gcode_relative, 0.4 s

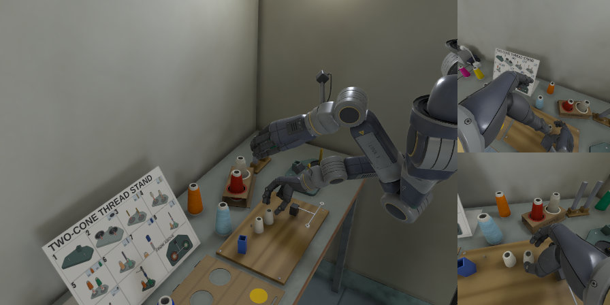R 492 36 64, 28 48 -83, 87 -50 0, 43, tips 15 18 124, 24 76 125, 6 77 125, -10 40 66, -22 39 59. L 452 120 352, 44 -41 -80, -73 -69 -4, 96, tips 15 12 123, 21 -106 124, 4 -106 125, -13 -107 122, -28 -104 102. Base. Camera 78 919 865, 47 -71 -53, -84 -54 -2

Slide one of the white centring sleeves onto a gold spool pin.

T1 G91 G1 X4.0 Y4.9 Z-23.9 A0.0 B0.0 C0.0 S31.3
T1 M100 (thumb) 0.1 3.2 0.0
T1 M100 (index) 0.0 -5.4 0.0
T1 M100 (middle) 0.0 -6.4 0.0
